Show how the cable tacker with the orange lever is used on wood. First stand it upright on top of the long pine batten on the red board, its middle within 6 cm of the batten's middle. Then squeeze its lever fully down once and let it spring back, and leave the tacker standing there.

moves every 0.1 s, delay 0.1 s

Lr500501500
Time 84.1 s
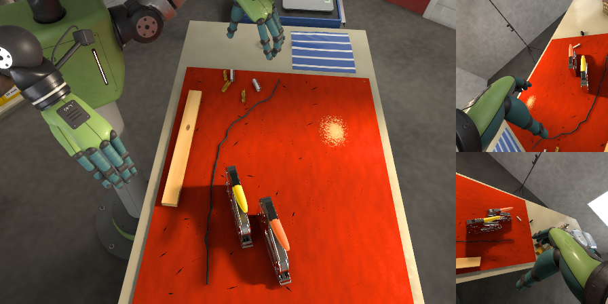C555 R446632337500600500578500438096t515488623i521606624m504606625r487607622l472604602e355627336 L513630415500600500422500563096t515512623i521394624m504394625r487393622l472396602e504611511

L501503495t500494501i500506501m500506500r500506500l500504502
L502507487t500489501i500511501m500512500r500512500l500509504
L502507486t500488501i500512501m500512500r500512500
L501504493t500487500i500512500m500512500r500512500l500504502
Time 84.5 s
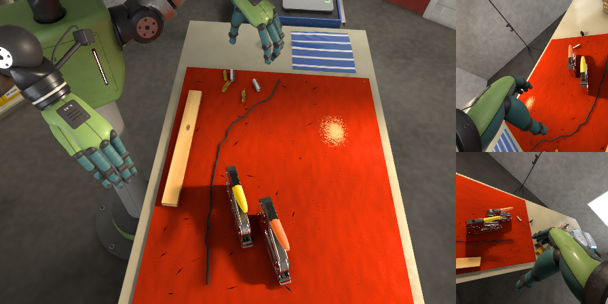C555 R446632337500600500578500438096t515488623i521606624m504606625r487607622l472604602e355627336 L513632411500600500422500563082t515502624i521405626m504404625r487404622l472403606e504609508

Lt500488500i500511500m500512500r500512500l500506503
L500500500t500498500i500500499m500501500r500506500l501507503
Lt500485500i500507500m500504500r500506500l501510502
Lt500496500i500503500m500504500r500503500l500507501
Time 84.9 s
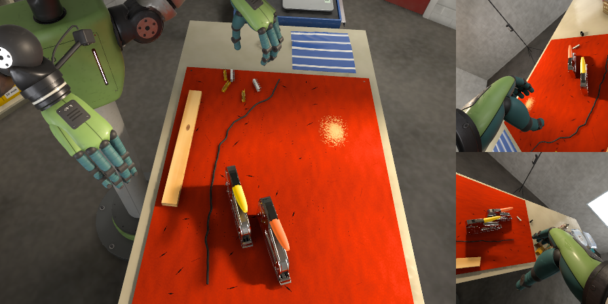C555 R446632337500600500578500438096t515488623i521606624m504606625r487607622l472604602e355627336 L513632411500600500422500563065t515492625i521412625m504412625r488414622l473411609e504609508

L502500501t500487499i500508500m500505499
L506501503500502501500t500503500i500501500m500501500
L511501506500504502500m500501500e503510506
L515503509500505502500e503513508
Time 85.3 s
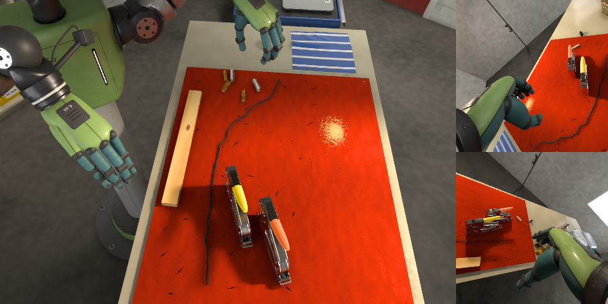C555 R446632337500600500578500438096t515488623i521606624m504606625r487607622l472604602e355627336 L516632412499600500424499565055t515487625i521418625m504416625r488417622l472415609e505611509

L518505511500506502500e505518510
L522507511499509503500m500501500e507524510
L525511512499511504500e508528509
L527515512498513504500e509532508
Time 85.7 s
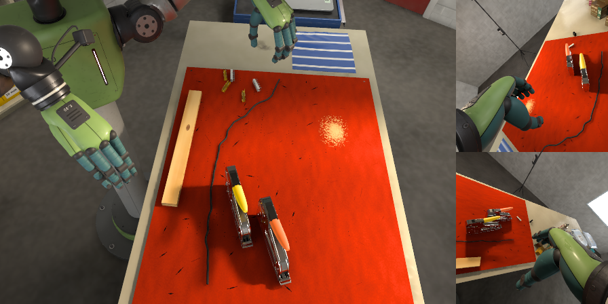C555 R446632337500600500578500438096t515488623i521606624m504606625r487607622l472604602e355627336 L525635417494600499433497574056t515489625i521418625m504417625r488417622l472415609e508621513

L529519509498516503500e511536505
L529523506497518502500e512538501
L527528501496520501500e512541497
L525531495495523500500e513542491
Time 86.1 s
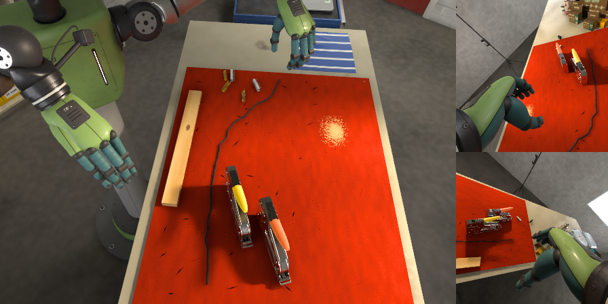C555 R446632337500600500578500438096t515488623i521606624m504606625r487607622l472604602e355627336 L537645419490599496455499589056t515489625i521418625m504417625r488417622l472415609e513638514

L522533487494525499500e513541484
L518536478493527497500e514540478
L513536470492527494500e513537472
L508534461491529492500e513534465
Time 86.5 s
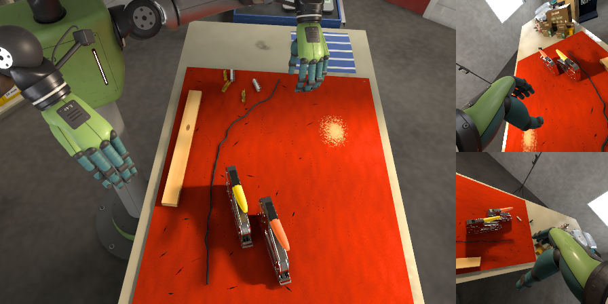C555 R446632337500600500578500438096t515488623i521606624m504606625r487607622l472604602e355627336 L545659410491599489493510599056t515489625i521418625m504417625r488417622l472415609e519655505

L503532455491530491500e511528461
L497527449490530489500e510522457
L491523445490529487500e508516455
L487518443489528486500e506511454
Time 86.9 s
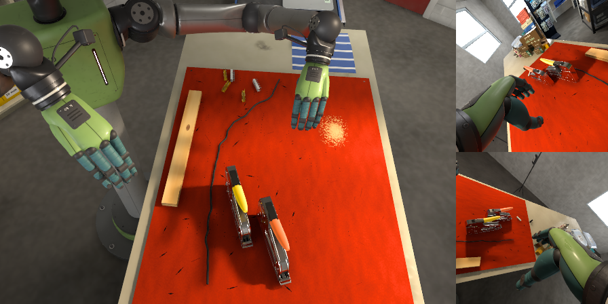C555 R446632337500600500578500438096t515488623i521606624m504606625r487607622l472604602e355627336 L544671388500597477539521590056t515489625i521418625m504417625r488417622l472415609e523666486

L484512443489528485500e504505454
L481507444489526484500e502500454
L479503447490524484500e500496457
L478500452491522484500e498493461
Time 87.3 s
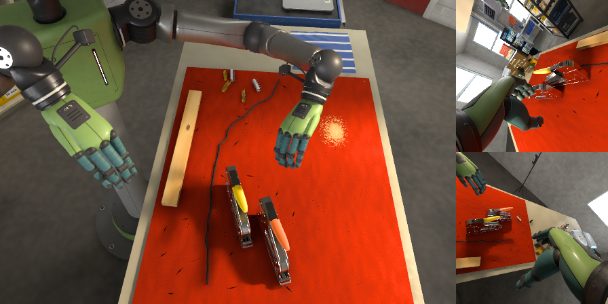C555 R446632337500600500578500438096t515488623i521606624m504606625r487607622l472604602e355627336 L537674363509592461575520563056t515489625i521418625m504417625r488417622l472415609e524666466

L479497456491520485500e497491464
L480495461492518486500e496490469
L482494468493516487500e496489474
L485494474494513489500e496490479
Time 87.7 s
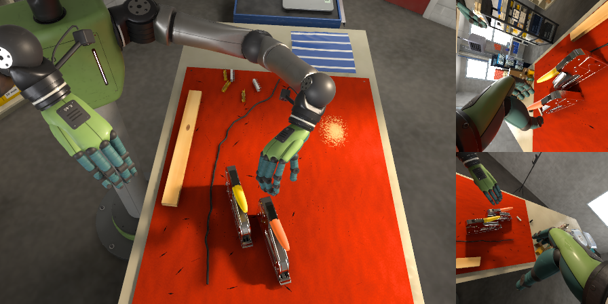C555 R446632337500600500578500438096t515488623i521606624m504606625r487607622l472604602e355627336 L528672345515583447592507538056t515489625i521418625m504417625r488417622l472415609e523662451

L489495480495509492500e497492484
L492497486497507494500e497494489
L495498492498504496500
L498499497
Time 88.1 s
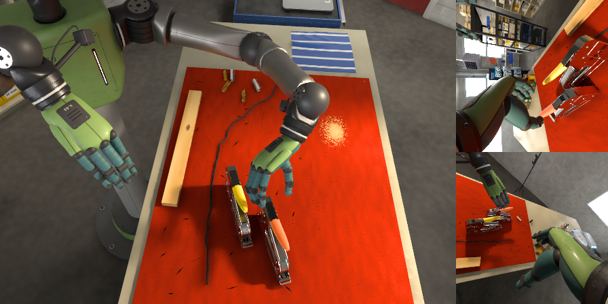C555 R446632337500600500578500438096t515488623i521606624m504606625r487607622l472604602e355627336 L525671339517579441596500528056t515489625i521418625m504417625r488417622l472415609e522659446

hold
hold
hold
L503500499502501501500t500496500i500505500m500505500r500505500l500505500
L506501497505502502500
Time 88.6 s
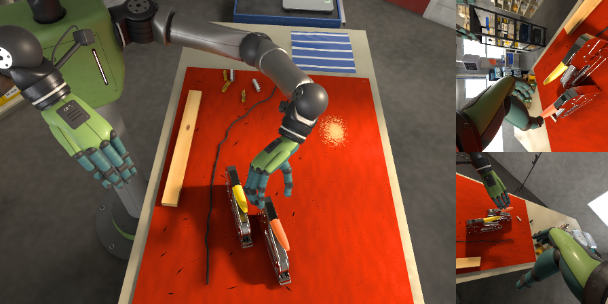C555 R446632337500600500578500438096t515488623i521606624m504606625r487607622l472604602e355627336 L525670338517579442596500527055t515488625i521418625m504418625r488418622l472416609e521659445

L506510495507502503500t500496500i500505500m500505500r500505500l500505500
L506522495508501502500t500499500i500501500m500501500
L504532495508501502500t500490498i500505499m500503499
L502537495507501502500t500499500i500501500m500501500r500501500
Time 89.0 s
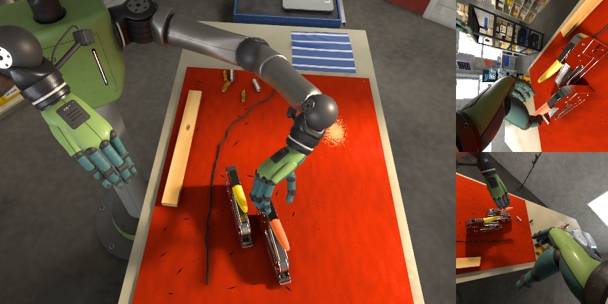C555 R446632337500600500578500438096t515488623i521606624m504606625r487607622l472604602e355627336 L527679336512586450597501525045t515483624i521424625m504423625r488423622l472421609e518659437

L501538496507500502500t500494499i500504500m500502500
L500536497506500501500t500503501i500499501m500500501e495508491
L499532498505500501500t500502500i500499500
L500526499
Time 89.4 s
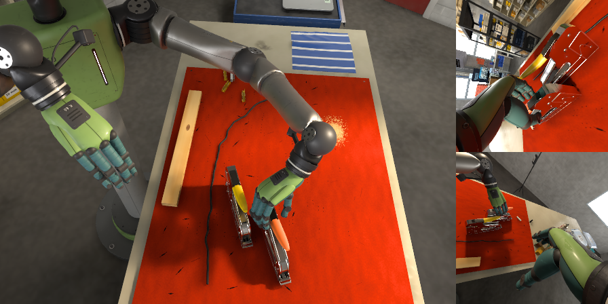C555 R446632337500600500578500438096t515488623i521606624m504606625r487607622l472604602e355627336 L527694335510590458597501525042t515481624i521425626m504424626r488423622l472421609e516663433

L500520500502500500500
L500515500502500500500
L500508500
hold
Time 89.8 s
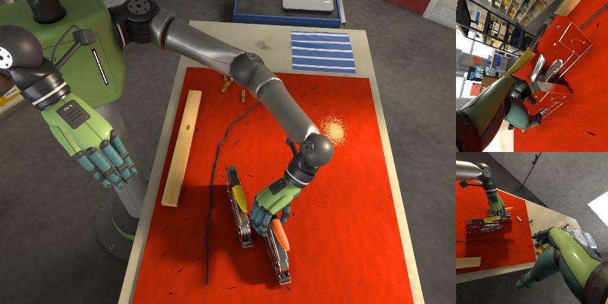C555 R446632337500600500578500438096t515488623i521606624m504606625r487607622l472604602e355627336 L528701335510591460597500525044t515483624i521424625m504424626r488423622l472421609e515666432

hold
L500500500
Lt500497500i500503500m500504499r500503500l500503500
L500501500t500495500i500505500m500506499r500505500l500505500
Lm500505500r500505500l500505500
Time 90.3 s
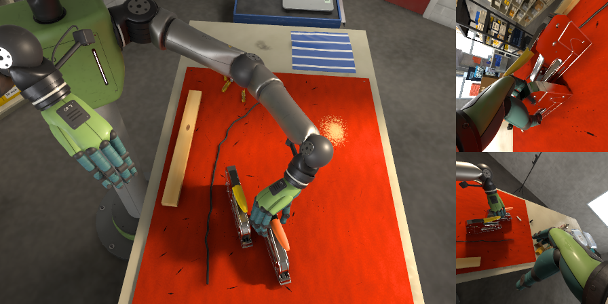C555 R446632337500600500578500438096t515488623i521606624m504606625r487607622l472604602e355627336 L528701335510591460597500525039t515481624i521427625m504427625r488426622l472424609e515666432

L500501500t500496500i500505500m500504500r500505500l500505500
L500501500t500496500i500505500m500504500r500505500l500505500
L500502500i500505500m500505500r500505500l500505500
Lt500496500i500505500m500505500r500505500l500505500
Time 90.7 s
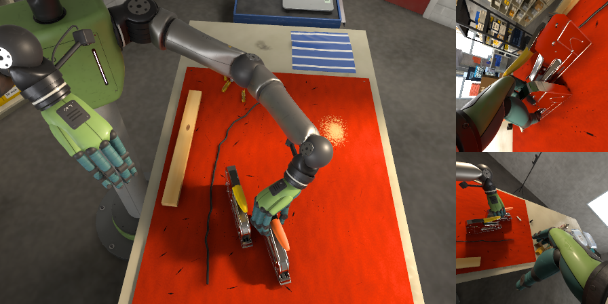C555 R446632337500600500578500438096t515488623i521606624m504606625r487607622l472604602e355627336 L528702335510591460597500525029t515476624i521432625m504432625r488432622l472430609e515666432

Lt500496500i500499500m500499500r500505500l500505500
L501501500t500496500i500499500r500505500l500505500
L501502500t500496500r500501500l500505500
Lt500496500l500505500
